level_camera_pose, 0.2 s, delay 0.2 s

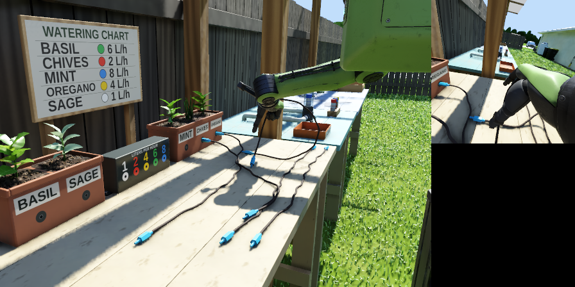R 168 241 1165, -16 87 46, 62 -28 74, 62, tips 15 -9 124, 16 93 127, 6 43 75, -10 41 66. Base. Camera 370, 0 26 96, 100 0 0
R542560541484587546562472574062t500500500i500500500m500500500r500500500 B500500500

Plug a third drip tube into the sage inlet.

R537560547485589543557473577063t500501500i498503499m500500499
